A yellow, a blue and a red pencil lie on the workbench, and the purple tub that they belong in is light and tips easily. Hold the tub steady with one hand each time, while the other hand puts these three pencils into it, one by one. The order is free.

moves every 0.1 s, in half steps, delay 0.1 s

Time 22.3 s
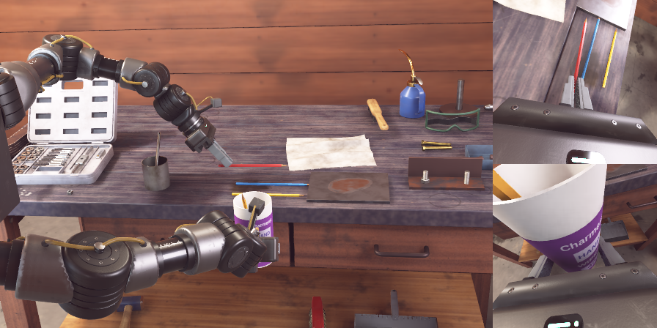C525 R494693556511550586599500487076e436643460 L478686657560579491500488401005e377616670

L506410466467460523500
L506412458465458524500
L508416452465460524500
L508420444465460524500
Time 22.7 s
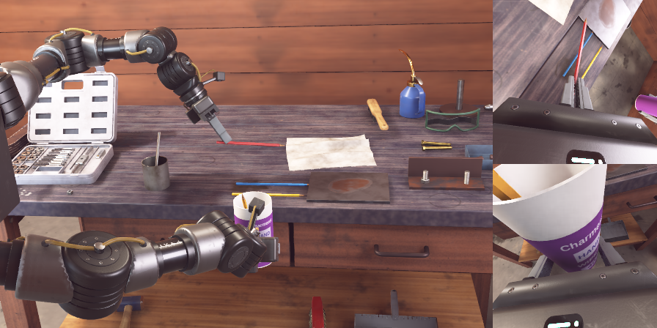C525 R494693556511550586599500487076e436643460 L479668650551585487531468410005e386612669

L509424440465460524500
L511426434465458524500
L513430429465458524500e557460479
L513434425465460522500e549454478
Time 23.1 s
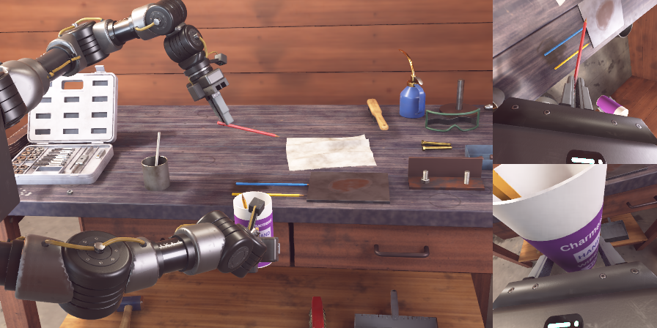C525 R494693556511550586599500487076e436643460 L481654639542588480556457430005e395608666

L515434423465460522500e541446478
L514440419465460524500e537450478
L516444417465460522500e531448477
L516450415465460522500e523450479
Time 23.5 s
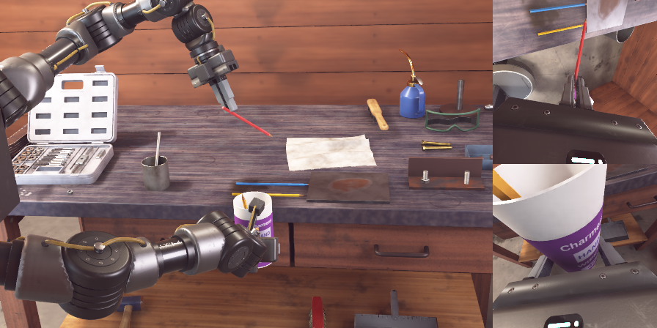C525 R494693556511550586599500487076e436642460 L484640621534588467582455465005e406595660

L516452413463458522500e519452479
L516456411463458522500e521466479
L518460409465460522500e525480481
L518466407465460522500e527492483
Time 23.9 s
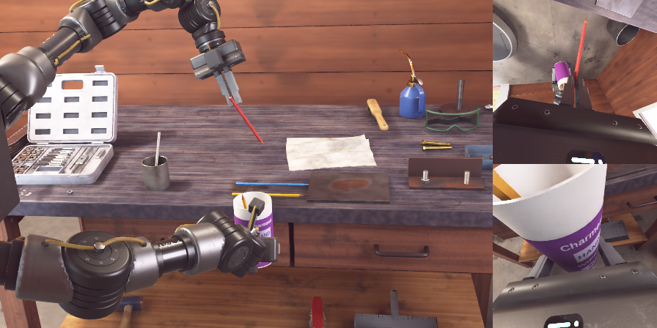C525 R494693556511550586599500487076e436643460 L488630604532584456594465502005e410587656

L520470405463460522500e529498483
L520476405463460522500e529504483
L522480405463460522500
L522486401465460520500
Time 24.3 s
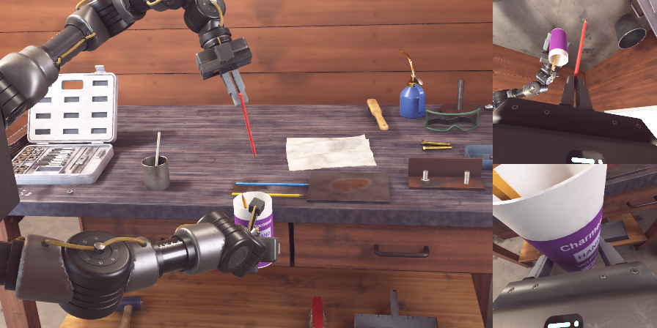C525 R494693556511550586599500487076e436643460 L492625584533577445592485535005e417587652

L523492399467462519500
L523500399471468517500
L522506407479476513500
L517510429488486505500
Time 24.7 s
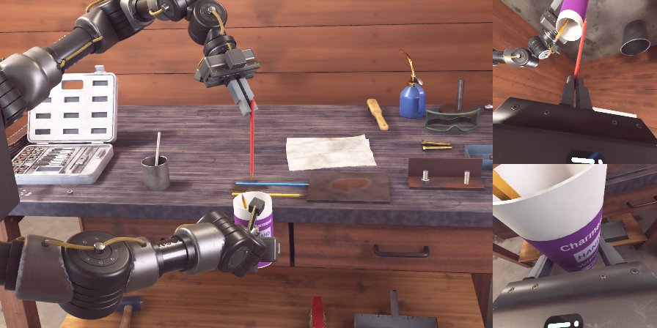C525 R494693556511550586599500487076e436643460 L497624564538569438581507558005e425588646

L510508452494494502500
L503504478
L500500494
hold
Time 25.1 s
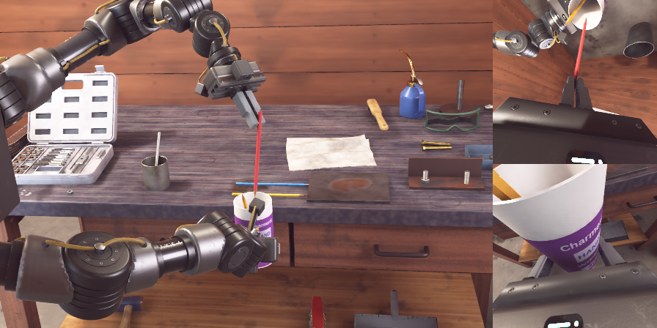C525 R494693556511550586599500487076e436643460 L499625555539567437579511561005e429589643

L500500500
hold
L498508500
L498518500e498504504
L496536500e498512506
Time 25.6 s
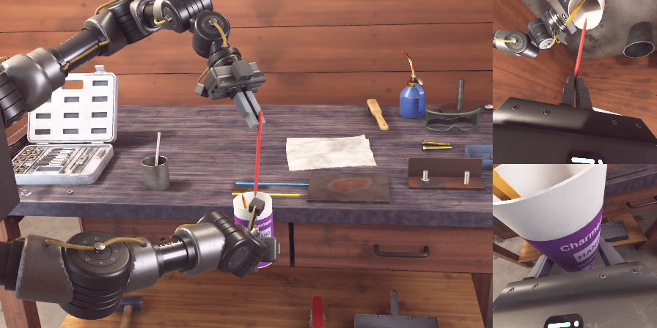C525 R494693556511550586599500487076e436643460 L498626555539567437579511561005e428589644

L494552498e498522510
L492570498e500532510
L490580498
L490584498
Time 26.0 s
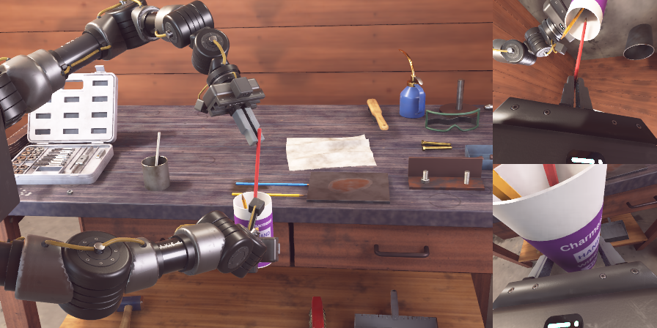C525 R494693556511550586599500487076e436643460 L497638555539567437579510561005e429595645

L490584498
L490578498
L490572496
L492558498
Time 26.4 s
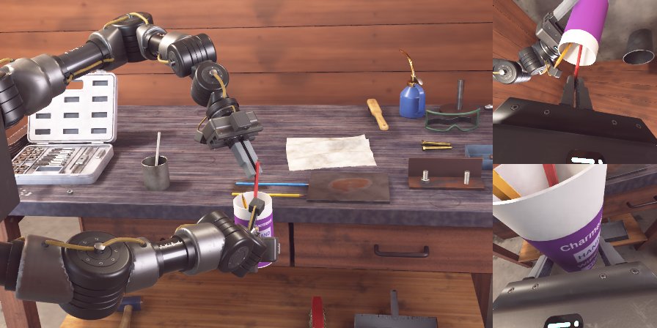C525 R494693556511550586599500487076e436643460 L496653555539567437579510561005e429601646

L494544498e502516500
L496528500e502506498
L498518498500500500516
L498508500
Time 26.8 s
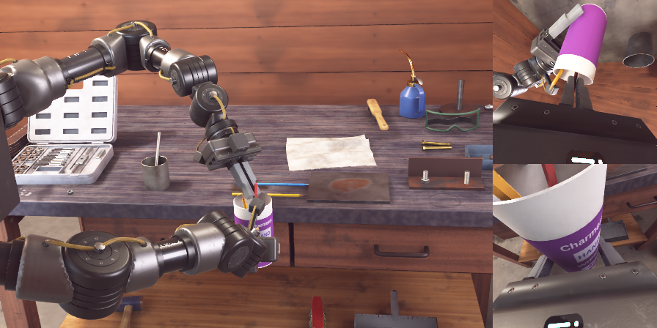C525 R494693556511550586599500487076e436642460 L495663554539567437579511561005e429606646

hold
hold
hold
hold
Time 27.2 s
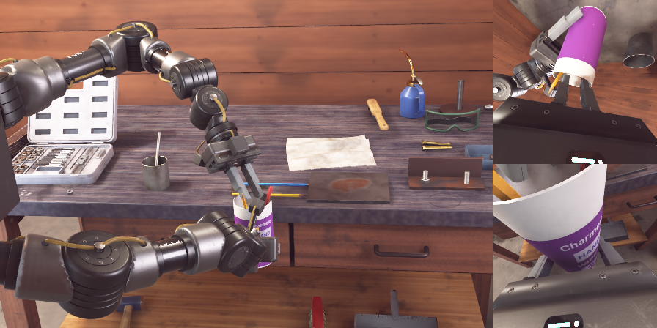C525 R494693556511550586599500487076e436642460 L494664554539567437579511561021e429606646

L498488502
L496476506500500500514
L489460516502502498500
L485450525506508494500
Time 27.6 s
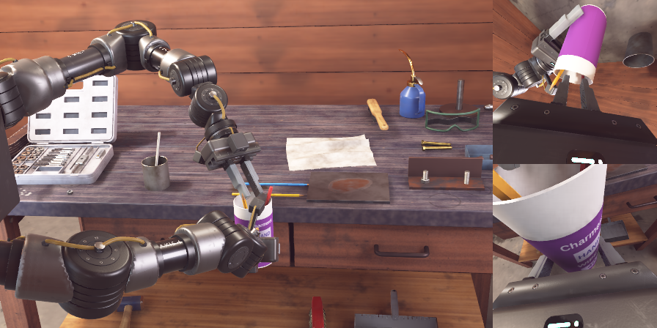C525 R494693556511550586599500487076e436642460 L494661555539567437579511561021e428604648

L482452537515516489500
L480464545523524485500
L480482555531532481500
L479496561535536480500
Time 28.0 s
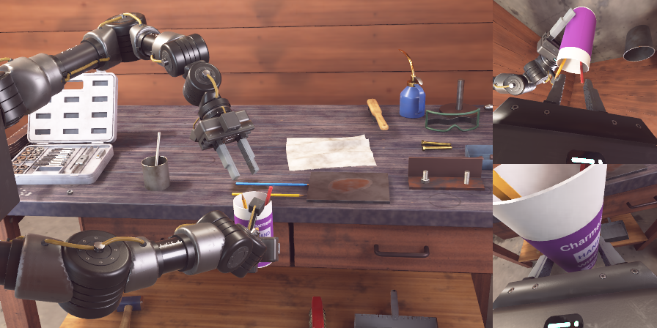C525 R494693556511550586599500487076e436642460 L490652563537571441586497550035e422600652

L483506565537538478500
L485510565537540476500
L487512567537540476500e477488511
L489516566537540476500
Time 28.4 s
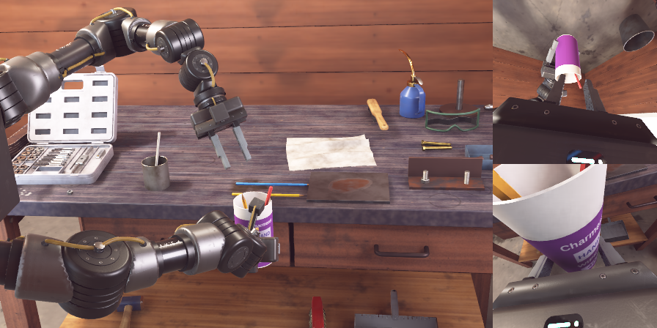C525 R494693556511550586599500487076e436642460 L487653577535579450594472521035e417598655

L491518566537538478500
L491520566537538478500
L491520566537540476500
L493522566537540476500
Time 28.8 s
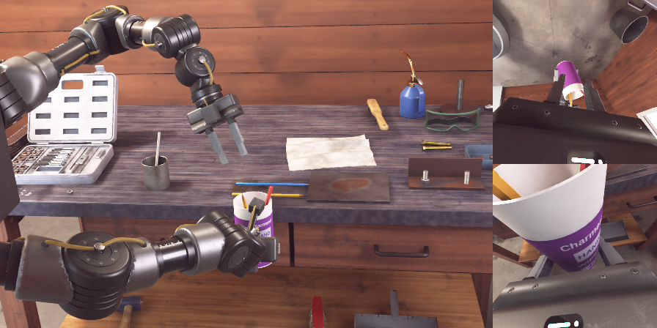C525 R494693556511550586599500487076e436643460 L485657590536585462588456486035e412599658

L493522564537538476500
L495524562537538476500
L495526562537540476500
L495528562537540476500
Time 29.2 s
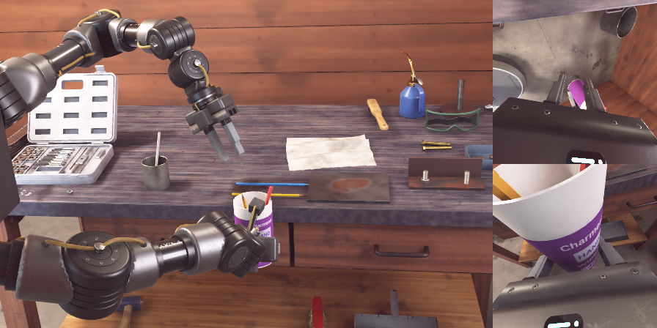C525 R494693556511550586599500487076e436643460 L484662603542587473571450451035e406602661

L495528562537538476500
L497528560535538476500
L497530558537538476500
L498532556537538476500
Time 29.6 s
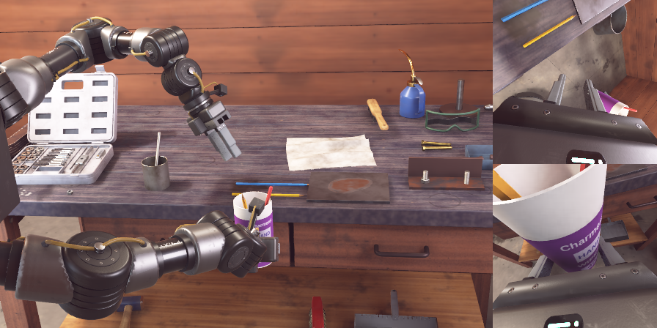C525 R494693556511550586599500487076e436643460 L483668616551584482545456422035e398608665

L498536554537540476500
L500538552535540476500
L500540550535540476500
L500544546535538476500
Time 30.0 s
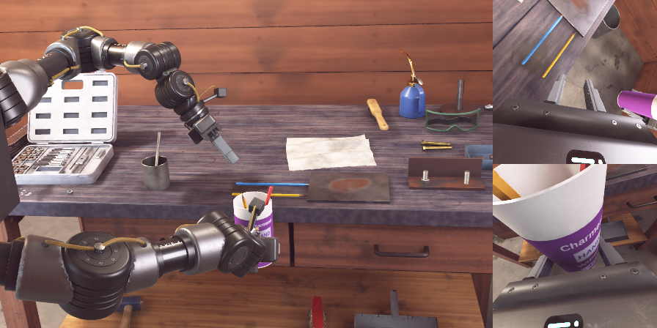C525 R494693556511550586599500487076e436643460 L483676627561579488514474404035e387614668

L500554538533534477500
L503564530529530481500
L507566522521522487500
L509560512512514491500
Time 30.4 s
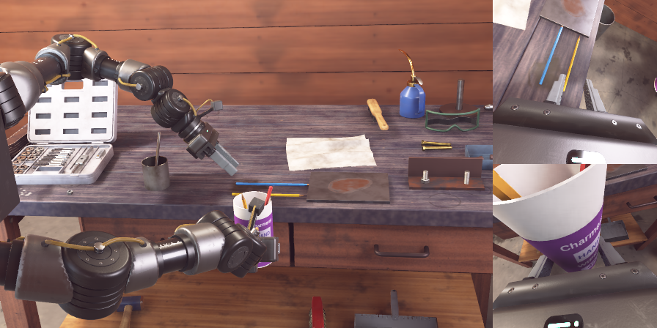C525 R494693556511550586599500487076e436643460 L483687635568572489489496401035e383616669

L508544504
L506528498
L504512496500502498500
hold
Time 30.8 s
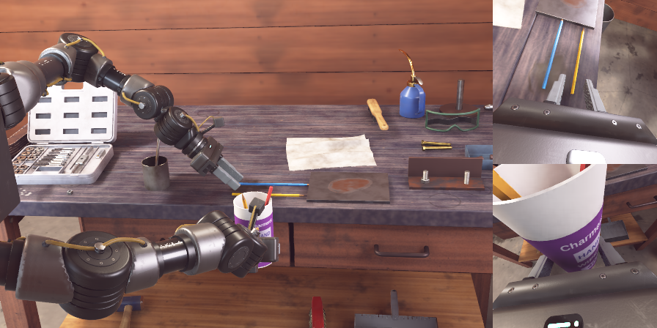C525 R494693556511550586599500487076e436643460 L485695636570571489485500401035e386617669

L500498500500500500500
hold
hold
hold
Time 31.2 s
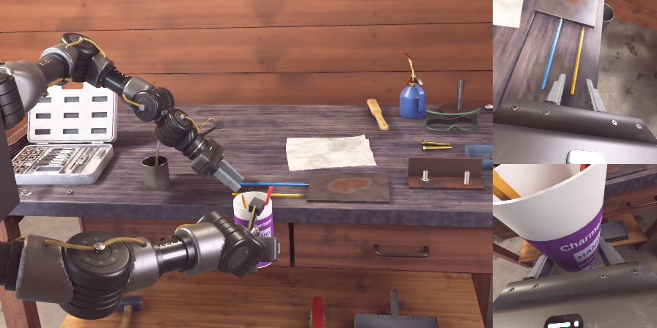C525 R494693556511550586599500487076e436643460 L485696636570570489484500401035e386617668

hold
hold
L500498498
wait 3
L502504498500500500486
L506508498
L508514498
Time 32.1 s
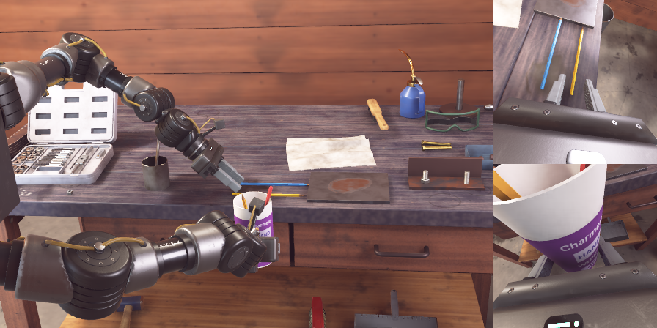C525 R494693556511550586599500487076e436643460 L485696636570570489484500401035e387617668

L508518498
L506518498
L502518500
L502512498
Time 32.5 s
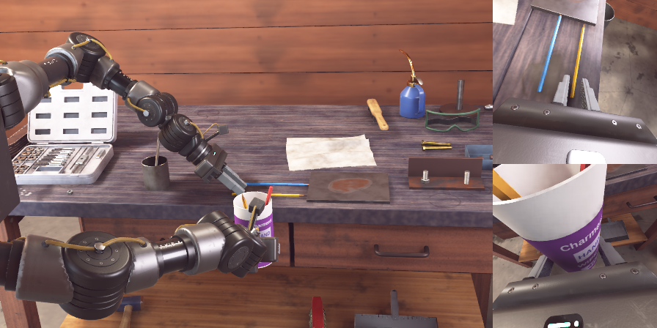C525 R494693556511550586599500487076e436643460 L487700635570570489484500401021e391617667

L500508498
hold
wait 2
L498500500500500500479
hold
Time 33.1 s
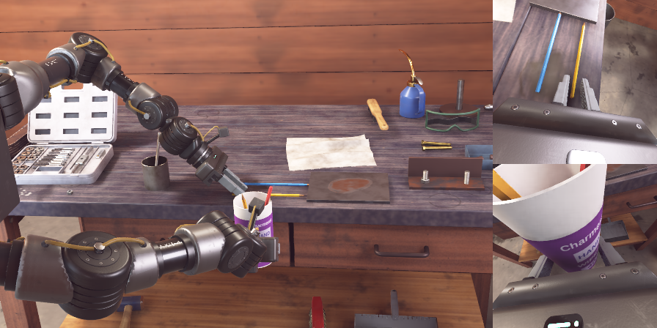C525 R494693556511550586599500487076e436643460 L487701635570570489484500401021e391617667

hold
hold
hold
hold
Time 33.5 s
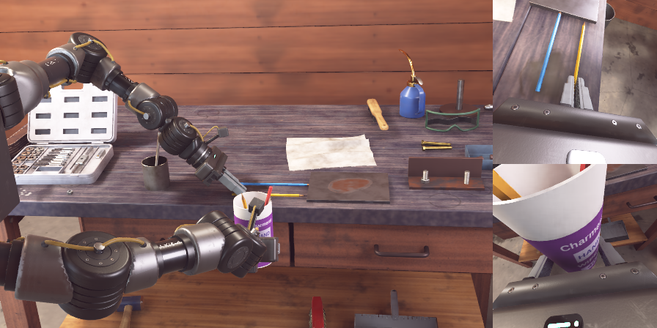C525 R494693556511550586599500487076e436643460 L487701635570570489484500401005e391617667

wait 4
L500502502
hold
hold
L500494500
L500482500498498502500
L500456498494492504500
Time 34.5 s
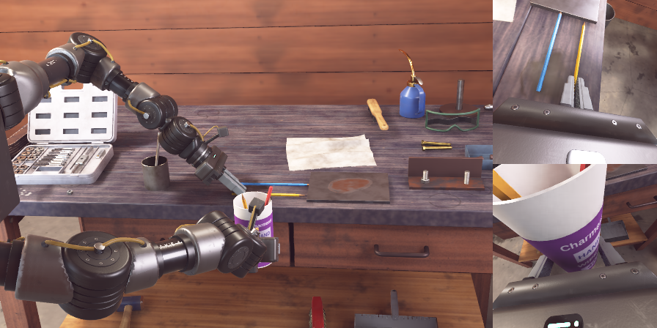C525 R494693556511550586599500487076e436643460 L487700636570570489484500401005e391617667

L498434494488486505500
L498418490480478509500
L499412486473472515500
L501412482467468519500
